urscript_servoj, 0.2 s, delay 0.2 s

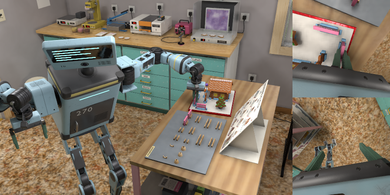R joints 34 115 16 127 123 -92 40, 328 -375 261, 0 0 -100, 0 -100 0, 110. L joints 114 118 -93 103 -90 84 -68, 218 669 53, -1 0 -100, -80 -60 1, 7. Torso joints 400. Base. Camera 1457 -499 1012, -74 47 -49, 56 83 -4
servoj([0.5938, 2.0008, 0.2787, 2.2150, 2.1507, -1.6108, 0.6917]) # right
rq_move(0) # right
servoj([1.9837, 2.0653, -1.6311, 1.7991, -1.5735, 1.4589, -1.1931]) # left
rq_move(239) # left
set_torso([0.400])
set_base([0.000, 0.000, 0.0000])

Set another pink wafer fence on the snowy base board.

servoj([1.9768, 2.0611, -1.6560, 1.7960, -1.5773, 1.4273, -1.1923]) # left
rq_move(255) # left
set_base([0.000, 0.000, 0.0001])
